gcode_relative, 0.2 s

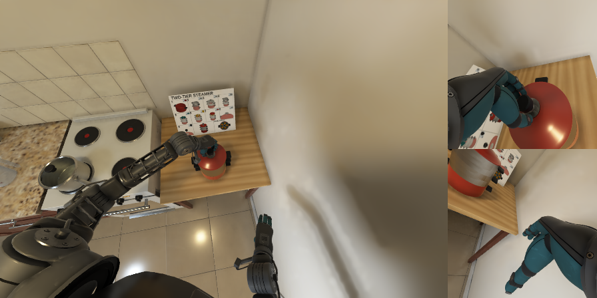R 267 -131 988, 16 -15 -98, 97 20 13, 96, tips 15 -12 123, 21 106 124, 4 106 125, -13 107 122. L 492 240 1054, 0 0 -100, -94 35 0, 42, tips 15 -19 124, 24 -75 125, 7 -75 125, -10 -40 66. Base. Head 25 63. Camera 217 27 1750, 41 19 -89, 43 -90 0

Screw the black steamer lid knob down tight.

T2 G91 G1 X-0.3 Y-0.6 Z0.0 A0.1 B0.0 C23.5 S41.8
